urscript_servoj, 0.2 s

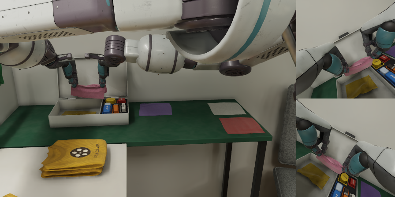R joints 77 9 -73 84 5 -83 86, 831 151 153, 32 6 -95, 92 -27 29, 0, tips 21 47 154, 25 65 155, 9 56 81. L joints 97 51 -99 78 112 -19 -19, 880 264 152, 18 -28 -94, -84 46 -30, 0, tips 21 -50 154, 25 -68 156, 9 -54 84. Torso joints 516. Base. Camera -345 500 519, 84 -41 -35, -44 -90 -1
servoj([1.3359, 0.1518, -1.2659, 1.4630, 0.0878, -1.4475, 1.4989]) # right
rq_move(255) # right
set_thumb([0.021, 0.047, 0.154]) # right
set_index([0.025, 0.065, 0.155]) # right
set_middle([0.009, 0.056, 0.081]) # right
servoj([1.6946, 0.8877, -1.7217, 1.3532, 1.9621, -0.3354, -0.3333]) # left
rq_move(255) # left
set_thumb([0.021, -0.050, 0.154]) # left
set_index([0.025, -0.068, 0.156]) # left
set_middle([0.009, -0.054, 0.084]) # left
set_torso([0.516])
set_base([0.000, 0.000, 0.0000])

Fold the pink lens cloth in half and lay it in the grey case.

servoj([1.3385, 0.0911, -1.2889, 1.3522, 0.0483, -1.3867, 1.5245]) # right
set_thumb([0.023, 0.058, 0.151]) # right
set_index([0.027, 0.055, 0.152]) # right
set_middle([0.009, 0.056, 0.080]) # right
servoj([1.5946, 0.8678, -1.5953, 1.2471, 2.0670, -0.3791, -0.5291]) # left
set_thumb([0.022, -0.060, 0.151]) # left
set_index([0.027, -0.057, 0.153]) # left
set_middle([0.009, -0.055, 0.083]) # left
